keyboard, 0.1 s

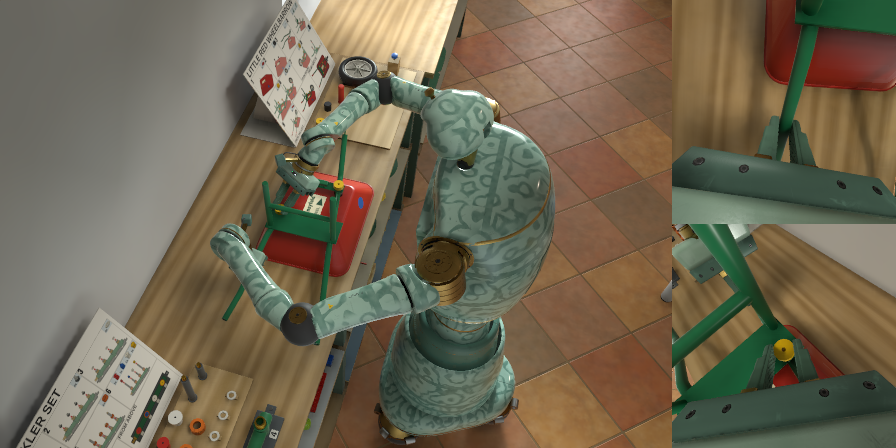R -146 1429 1114, -49 76 -44, -67 0 74, 26. L -218 1495 968, 15 94 31, 90 0 -43, 15. Base. Camera 2391, 0 80 59, 100 0 0

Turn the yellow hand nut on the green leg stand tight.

R> r1 e7 x26 L> x15
